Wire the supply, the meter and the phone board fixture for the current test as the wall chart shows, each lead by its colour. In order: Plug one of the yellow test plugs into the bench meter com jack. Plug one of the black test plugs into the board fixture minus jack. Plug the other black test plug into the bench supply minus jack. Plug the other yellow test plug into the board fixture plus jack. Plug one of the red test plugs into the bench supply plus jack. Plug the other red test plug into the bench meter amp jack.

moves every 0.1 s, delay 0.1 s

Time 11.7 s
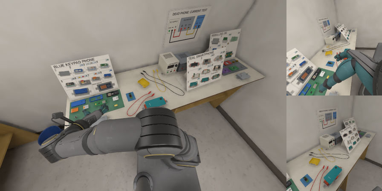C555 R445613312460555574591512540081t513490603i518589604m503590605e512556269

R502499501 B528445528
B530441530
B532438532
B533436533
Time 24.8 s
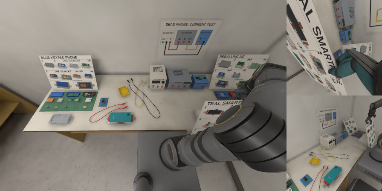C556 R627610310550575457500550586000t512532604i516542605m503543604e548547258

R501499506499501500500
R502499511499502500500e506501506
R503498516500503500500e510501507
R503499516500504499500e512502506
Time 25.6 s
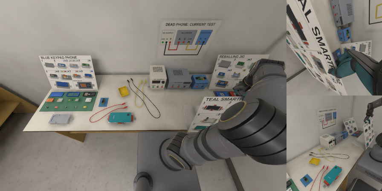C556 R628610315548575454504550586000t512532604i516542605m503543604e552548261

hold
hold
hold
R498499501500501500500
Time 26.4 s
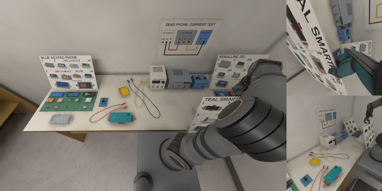C556 R627611316548575454504550586000t512532604i516542605m503543604e551548261

R500515501e511502493
R499516501e511502494
R499516501e511502494
R500515501e511503494
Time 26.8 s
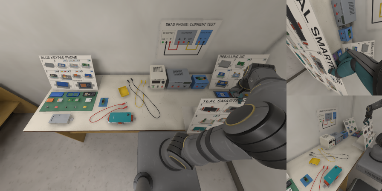C556 R627615316548574453505551586000t512532604i516542605m503543604e554548259

R500515502e512503495
R500514506e516505495
R499513511
R499512516
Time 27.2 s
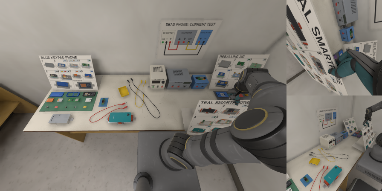C556 R627620316548574453505551586000t512532604i516542605m503543604e558549258

R499511518
R499510520
R499510519
R499510517
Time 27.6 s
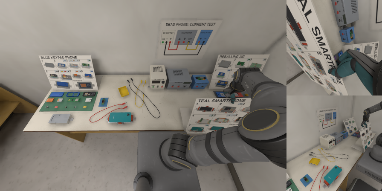C556 R626624322548574453505551586000t512532604i516542605m503543604e564551258

R499509513
R500507508
hold
hold
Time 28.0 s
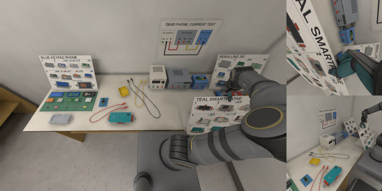C556 R626626326548574453505551586000t511531604i516541605m503543604e568553261

hold
Rt502519493m500499500
hold
R501503501t501514495i500490496
Rt500505499i500497499
Rt500500499i500501501m500501500
Rt501499500m500502500
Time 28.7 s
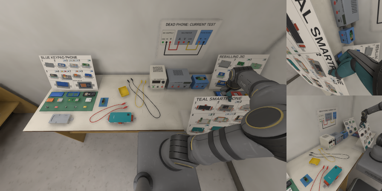C556 R626626326548574453505551586000t510529605i515540605m503542604e569553261

Ri500503501m500503500
Rt501499500i500504501m500503500
R500500500t501496499i500509500m500506500
Rt501490499i500516500m500512501
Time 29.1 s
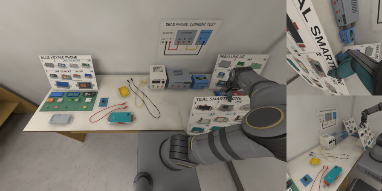C556 R626627326548574453505551586005t511526605i515542605m503545604e569554261

Rt502488499i501516500m500512501
Rt501493500i502512500
Rt501500500i502505500
Rt500504501
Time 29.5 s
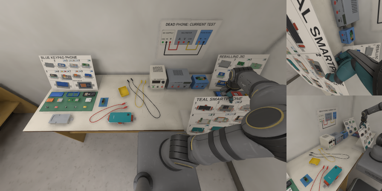C556 R626627326548574453505551586029t513516604i517558605m503557605e569553261

R500499501
R499495503
R498490506
R496483510
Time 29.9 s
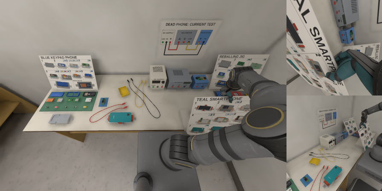C556 R626626326548574453505551586026t513520605i517559605m503558605e569553261

R495477514
R494471518
R494469519
R495476515
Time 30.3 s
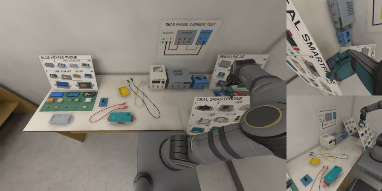C556 R625619330548574453505551586026t513520605i518559605m503558605e569553262

R497485509
hold
hold
hold
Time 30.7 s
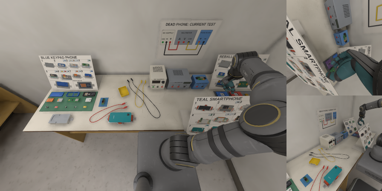C556 R624614333548574453505551586026t513520605i518559605m503558605e569554263

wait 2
Rt500497500i500504501m501497498
Rt500487501i499514502m501486489
Rt500477500i497524500m501481475
Rt500473498i495525497m501484467
Rm501492470
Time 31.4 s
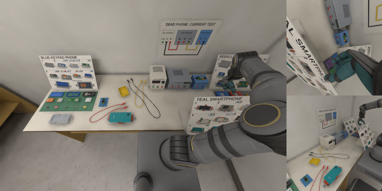C556 R624614333548574453505551586036t513510606i517572607m504545594e569554263

Rt500489498m501497482
Rm501499492
hold
Ri500501500
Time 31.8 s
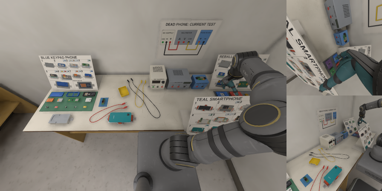C556 R624614333548574453505551586060t512490603i513588604m505537564e569554263

Rm500500499
R499499502500498500500
R496495505499493498500
R491488509497486495500
R485480514494477491500
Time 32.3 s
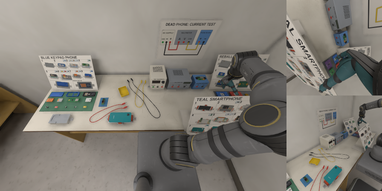C556 R623613334550574455502551586061t512490603i512589604m505537562e569554263

R478472520491468488500
R471466525487459483500
R463461530483451479500
R454457535479445474500
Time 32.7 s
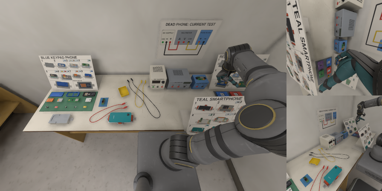C556 R617604340573562470481560577061t513490603i512589604m505537562e565552263

R444455539474439469500e475492499
R433455542470435464500e472492501
R422459543466432459500e469492502
R411465543462431454500e466493503
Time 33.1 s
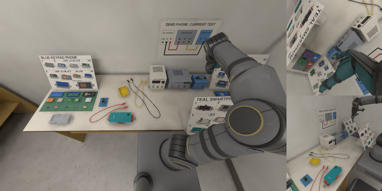C556 R601589354594530514467586538061t513490603i512589604m505537562e557549262

R402475541459430451500e465495505
R394486538456431448500e466497507
R389499533455433446500e467498508
R386510526455435445500
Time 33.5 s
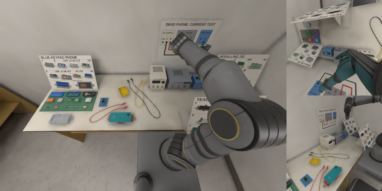C556 R570580368569505572510598484061t513490603i512589604m505537562e547547264

R388521518456438446500
R393529510458442447500
R402536502461446450500
R412538495465451454500e481503510
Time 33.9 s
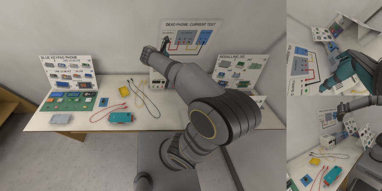C556 R534587375517521596575560473061t513490603i512589604m505537562e538547267

R424538491470457459500
R437535488474463464500
R448531487479468470500
R461525488484476477500
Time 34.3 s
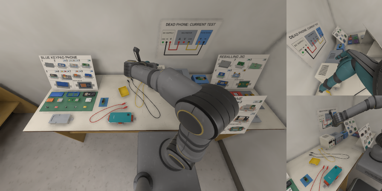C556 R509599372491551586599516501061t513490603i512589604m505537562e532548270

R475517491489483485500
R486510495
R494504498
hold
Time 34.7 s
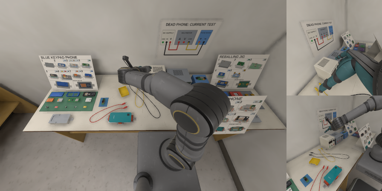C556 R501605369485562577598500518061t513490603i512589604m505537562e530549271

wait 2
R501500501500500500500
hold
R501502502t500503501i500492501
R501507504t500508501i500486494
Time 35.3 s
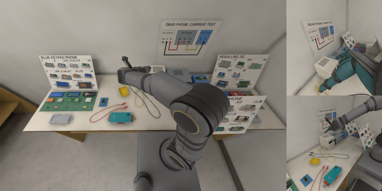C556 R500606369485563576598500519061t513490603i512589604m505537562e529549271

R501516509t500511497i500484490
R500530517t500512492i500488487
R499544524500500499500t500511488i501490492
R498555530t500510488i501490496
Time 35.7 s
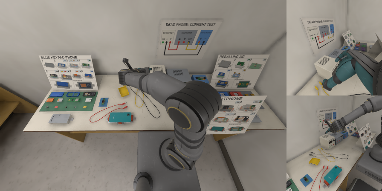C556 R500611372485563576598500519037t513503600i513569593m505537562e527550274

R498562532500499499500t500511493i501491499
R498566534t501510497i501495500
R498567534
R498567534t500501499i501495499m500500499
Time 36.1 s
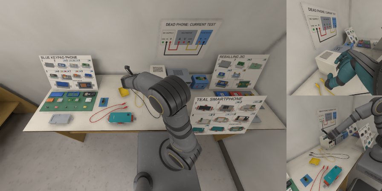C556 R499630382486563576598499520021t513515591i514560592m505537562e518556285

R498567534i500499500m499500500
R498567534t500501500m500500501
R500567534500499500500t501503500m500500501
R503567533t501504500e482556533
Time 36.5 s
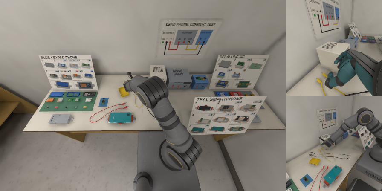C556 R498651392486563576598499520018t513517591i514559591m505537563e509570297

R506565532t500503499i500496499m500500499e486558530
R508560530t500499500i500499500
R509552527500500501500t500501500i500501500
R507540522i500502500
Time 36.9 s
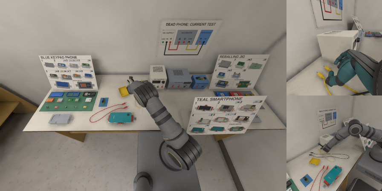C556 R500671402486563576598498520015t514519590i514557591m505537562e504587307

R504528517500500502500t500501500i500501500m500500501
R502516512
R501509508
R501504505
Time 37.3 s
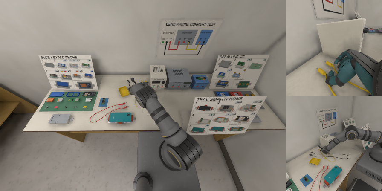C556 R501680407485563576598500520015t514520590i514559591m505536563e505598312

hold
hold
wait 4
R501499499
hold
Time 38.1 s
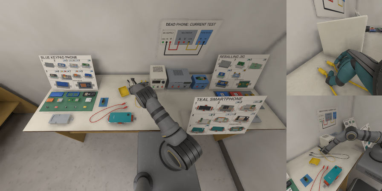C556 R501680408485563576598500520015t514520590i514559591m505537563e505600313

hold
hold
R498500505
R494500510500501500500
R490503517
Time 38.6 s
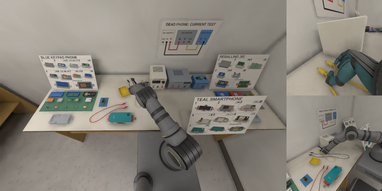C556 R501680408485563576598500520015t514520590i514559591m505536563e505600313

R487505521
R490511520
R494514516
R498513509
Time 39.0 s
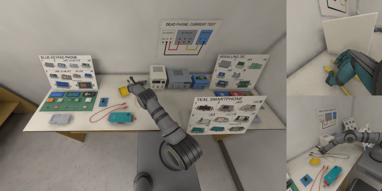C556 R497682414486563576598500519015t514520590i514559591m505536563e507608315

R500510505
R504506502
R506504502
R508503501
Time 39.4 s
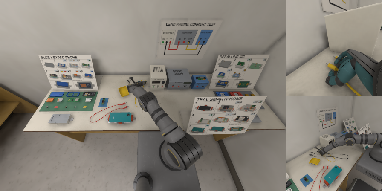C556 R497686416486563576598500519015t514520590i514559591m505536563e508615316

R508504501
hold
R503502501
hold
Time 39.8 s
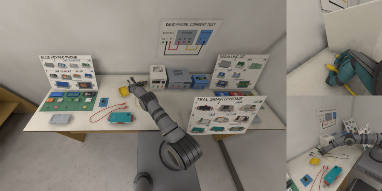C556 R499687417485563576598500519015t514520590i514558591m505536563e508615316

hold
R501501500
Ri499501501m500500499
hold
hold
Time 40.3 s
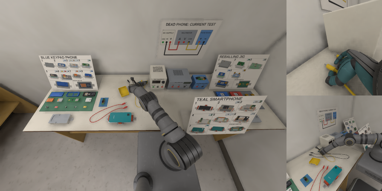C556 R499687417485563576598500519015t514520590i514558591m505537563e508615316

Rt500505500i500495500
hold
hold
Ri501495500m500500501
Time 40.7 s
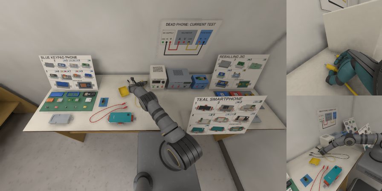C556 R499687417485563576598500519011t515523590i514555591m505536562e508615316

Rt500502500i501495500
Rt500502500
Rt500503500i501495500
Rt499498500i500495500
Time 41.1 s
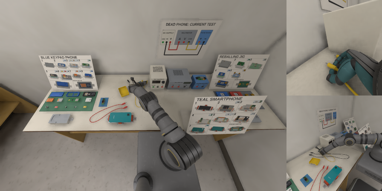C556 R499687417485563576598500519006t515525590i515550592m505536562e508615316

Rt500506497i501493496m500500499
Rt501514493i502487491m500500497
Rt502521488i504484487
Rm500500497
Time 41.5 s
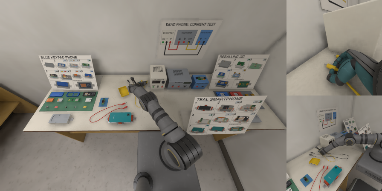C556 R499687417485563576598500519003t515526590i516547591m505537562e508615316

R500499501t502522488i503482487
R500496500m500500497
R501487500
R501474500t503521487i504482486m500500498
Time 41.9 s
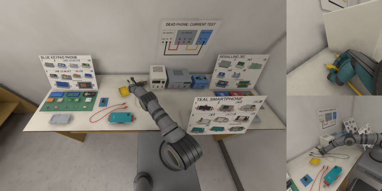C556 R499687417485563576598500519002t514528590i516547592m505538559e508615316

R502459498500501500500t503516490i503485488m500500498
R503444495500502499500t504514492i503486490m500500498
R505435492500503498500t503512494i502488492m500500498e500444489
R508430489500503498500t503509495i502490493m500500498e501442486
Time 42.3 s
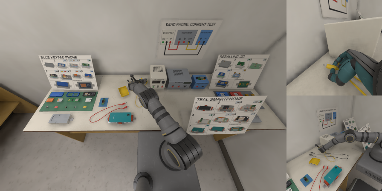C556 R499677416486563576598500518002t514528590i516547592m505538556e508605316

R515431486500504498500t503512494i503488491m500500498
R524434483500505497500t503514493i503486490m500500498
R535443479500506497500t503516492i504485489m500500498
R547455476500506497500t503518490i504483487
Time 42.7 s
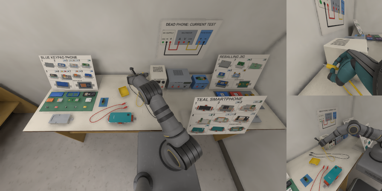C556 R503655413490563577599497515002t514528590i515547592m505538554e509587311

R557469474500505498500t504520488i505482485
R564482473500505499500
R568491473500505499500
R569498473499505500500
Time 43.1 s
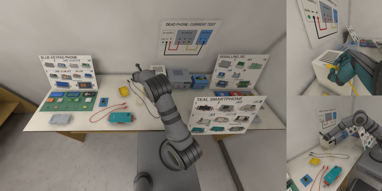C556 R518644405496563578599495510002t514528590i515547592m505538553e515572304

R569503473499504500500
R569506473499504500500
R570509474499504500500
R569511474499504501500t503518490i504483487
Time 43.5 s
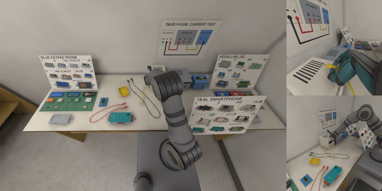C556 R539644397499563578600494505002t514528590i515547592m505538553e521565300

R569515475499504501500i504482486e513495500
R568517475499504501500t503515492i504485489
R566522476499503501500t502511495i502489492m500500499
R565526477499503502500t502508497i502491494
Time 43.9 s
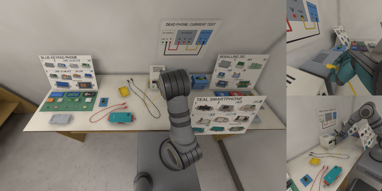C556 R560648389502563577600495502002t514528590i515547592m505538553e526563300

R562532478499503502500
R559538479498503502500
R554545481498503502500
R548551484498502503500
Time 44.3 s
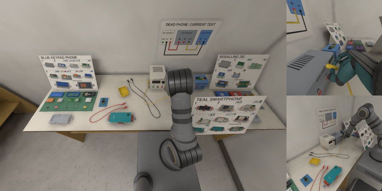C556 R580657382503564577600497498002t514528590i517547592m505538552e532566305

R540551489499502503500
R530547496t503511495i501489492m500500501
R520536502t503513494i502487491
R512524508t503515492i502485489
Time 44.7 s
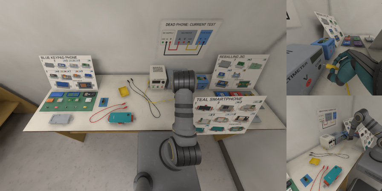C556 R593672378503565576600499496002t515528590i517547592m505538552e541575313

R506512510t503517491i503484488
R503505509t503513494i503487491
R501502507t503509497i502491494m500500499
hold
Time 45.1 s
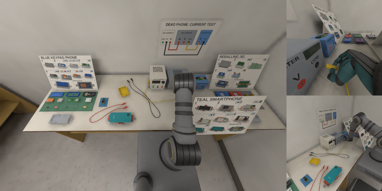C556 R596678381503565576600500496002t515528590i516547591m505538553e543581317

Rt502509497
R500500501m500500501
hold
hold
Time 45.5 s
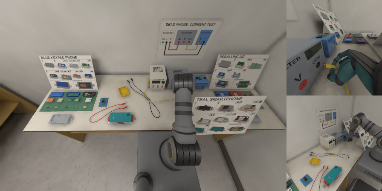C556 R596679382503565576600500496002t515528590i518547592m505538552e543582317

hold
hold
hold
R499500500
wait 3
